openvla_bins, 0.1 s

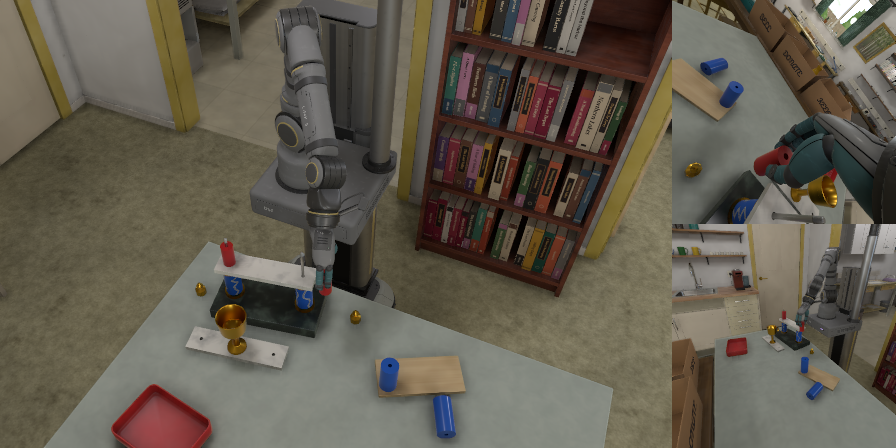R -20 109 1239, -1 68 73, -11 73 -68, 19, tips 12 22 104, 18 53 105, 4 54 105. Base. Camera 1954, 0 -69 -73

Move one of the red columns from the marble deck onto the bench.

134 143 136 127 126 124 14 128 128 128 128 128 128 128 128 128 128 128 128
